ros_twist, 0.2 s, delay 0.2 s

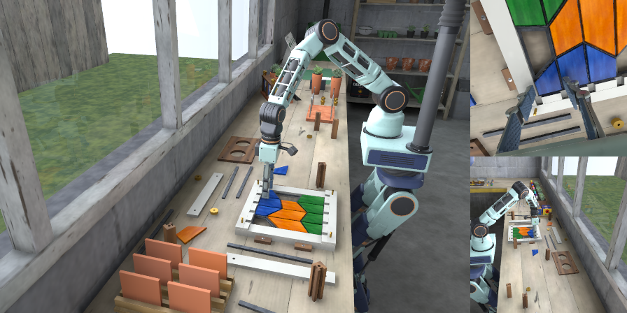R 427 337 44, 1 0 -100, 0 100 0, 61. Base. Camera 257 1455 708, 23 -87 -43, -97 -26 1

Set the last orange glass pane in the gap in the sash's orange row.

twist: {linear: {x: 0.000, y: 0.000, z: 0.020}, angular: {x: 0.00, y: 0.00, z: 0.00}}
gripper: {position: 0.065}
cmd_vel: {linear: {x: 0.000, y: 0.000}, angular: {z: 0.00}}
